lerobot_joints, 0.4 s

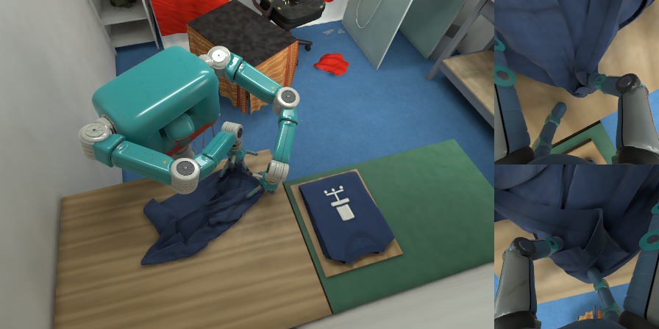R joints 89 -4 -88 87 -109 84 120, 311 119 37, 21 -5 -98, -96 16 -22, 44, tips 0 -29 123, 96 0 108, 0 29 123, -96 0 109. L joints 74 32 -76 77 -89 90 -132, 461 130 38, -24 4 -97, -95 18 24, 41, tips 0 27 123, 95 0 110, 0 -27 123, -96 0 109. Torso joints 415. Base. Camera 776 -307 1132, -35 36 -86, 71 70 0
{"right_j1.pos": 89.1, "right_j2.pos": -4.0, "right_j3.pos": -88.0, "right_j4.pos": 86.5, "right_j5.pos": -109.1, "right_j6.pos": 83.5, "right_j7.pos": 120.3, "right_grip.pos": 35, "right_thumb_x.pos": 0.0, "right_thumb_y.pos": -29.1, "right_thumb_z.pos": 122.8, "right_index_x.pos": 96.4, "right_index_y.pos": 0.0, "right_index_z.pos": 108.4, "right_middle_x.pos": 0.0, "right_middle_y.pos": 28.8, "right_middle_z.pos": 122.9, "right_ring_x.pos": -96.3, "right_ring_y.pos": 0.0, "right_ring_z.pos": 108.5, "left_j1.pos": 74.4, "left_j2.pos": 32.0, "left_j3.pos": -75.8, "left_j4.pos": 77.4, "left_j5.pos": -89.4, "left_j6.pos": 89.6, "left_j7.pos": -131.7, "left_grip.pos": 33, "left_thumb_x.pos": 0.0, "left_thumb_y.pos": 27.2, "left_thumb_z.pos": 123.0, "left_index_x.pos": 95.1, "left_index_y.pos": 0.0, "left_index_z.pos": 109.6, "left_middle_x.pos": 0.0, "left_middle_y.pos": -27.2, "left_middle_z.pos": 123.1, "left_ring_x.pos": -95.5, "left_ring_y.pos": 0.0, "left_ring_z.pos": 109.2, "t1.pos": 415.2, "forward.pos": 0.0, "left.pos": 0.0, "turn_left.pos": 0.0}

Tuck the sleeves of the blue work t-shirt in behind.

{"right_j1.pos": 87.6, "right_j2.pos": -4.2, "right_j3.pos": -87.2, "right_j4.pos": 87.7, "right_j5.pos": -111.1, "right_j6.pos": 84.9, "right_j7.pos": 120.8, "right_grip.pos": 12, "right_thumb_x.pos": 0.0, "right_thumb_y.pos": -17.4, "right_thumb_z.pos": 120.2, "right_index_x.pos": 89.5, "right_index_y.pos": 0.0, "right_index_z.pos": 114.1, "right_middle_x.pos": 0.0, "right_middle_y.pos": 12.7, "right_middle_z.pos": 118.7, "right_ring_x.pos": -90.3, "right_ring_y.pos": 0.0, "right_ring_z.pos": 113.9, "left_j1.pos": 74.7, "left_j2.pos": 31.3, "left_j3.pos": -75.7, "left_j4.pos": 75.3, "left_j5.pos": -89.4, "left_j6.pos": 89.8, "left_j7.pos": -133.0, "left_grip.pos": 32, "left_thumb_x.pos": 0.0, "left_thumb_y.pos": 27.6, "left_thumb_z.pos": 122.9, "left_index_x.pos": 96.5, "left_index_y.pos": 0.0, "left_index_z.pos": 108.7, "left_middle_x.pos": 0.0, "left_middle_y.pos": -26.3, "left_middle_z.pos": 123.2, "left_ring_x.pos": -96.2, "left_ring_y.pos": 0.0, "left_ring_z.pos": 108.8, "t1.pos": 416.0, "forward.pos": 0.0, "left.pos": 0.0, "turn_left.pos": 0.0}
